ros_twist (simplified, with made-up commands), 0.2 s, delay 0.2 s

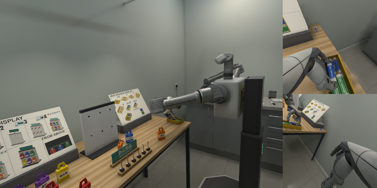R 482 -474 126, 5 20 -98, 86 49 15, 61, tips 10 -2 134, 16 104 135, 7 47 80, -11 43 71. L 516 47 43, -31 -42 -85, -95 6 31, 41, tips 12 -12 134, 17 -90 136, 7 -49 68, -11 -46 60. Base. Camera -206 1288 553, 66 -73 -17, -75 -66 -7

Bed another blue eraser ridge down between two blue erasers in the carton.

right_twist: {linear: {x: 0.000, y: 0.000, z: 0.000}, angular: {x: 0.00, y: 0.00, z: 0.00}}
right_gripper: {position: 0.061}
right_thumb: {thumb_x: 0.000, thumb_y: 0.000, thumb_z: 0.000}
right_index: {index_x: 0.000, index_y: 0.000, index_z: 0.000}
right_middle: {middle_x: 0.000, middle_y: 0.000, middle_z: 0.000}
right_ring: {ring_x: 0.000, ring_y: 0.000, ring_z: 0.000}
left_twist: {linear: {x: 0.000, y: 0.001, z: -0.002}, angular: {x: 0.00, y: 0.00, z: 0.00}}
left_gripper: {position: 0.027}
left_thumb: {thumb_x: 0.000, thumb_y: 0.000, thumb_z: 0.000}
left_index: {index_x: 0.000, index_y: 0.000, index_z: 0.000}
left_middle: {middle_x: 0.000, middle_y: 0.000, middle_z: 0.000}
left_ring: {ring_x: 0.000, ring_y: 0.000, ring_z: 0.000}
cmd_vel: {linear: {x: 0.000, y: 0.000}, angular: {z: 0.00}}
